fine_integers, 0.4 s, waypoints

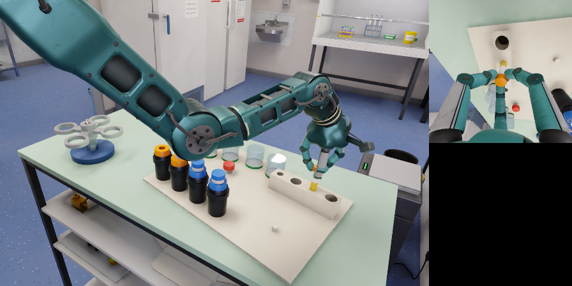R 553 -333 122, 14 3 -99, -64 77 -7, 16, tips 0 -15 152, 15 9 152, -13 8 153. Base. Camera -122 -372 528, 78 39 -48, 46 -89 3
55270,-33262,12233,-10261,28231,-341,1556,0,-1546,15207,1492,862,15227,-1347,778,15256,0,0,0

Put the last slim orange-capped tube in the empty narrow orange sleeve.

54912,-32000,23595,-10546,28129,-365,66,0,-546,14731,164,103,14480,32,-52,14478,-17,0,-5
